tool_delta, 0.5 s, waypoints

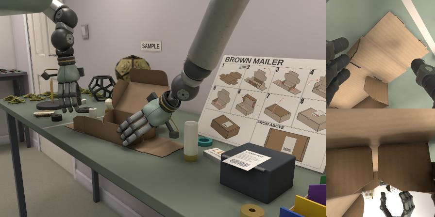R -76 284 887, -58 67 46, -62 0 -78, 126, tips 0 -81 141, 23 76 146, 0 68 146, -23 67 146. L -325 234 1046, 11 99 1, 2 -1 100, 80, tips 0 50 145, 23 -48 146, 0 -48 146, -23 -49 146. Base. Camera 322, 0 23 97, 100 0 0

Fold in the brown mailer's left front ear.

R502501502500501500489t500511504i500500500m500490503r500488503 L511507554501501508501t500500500i500500500m500499500r500500500
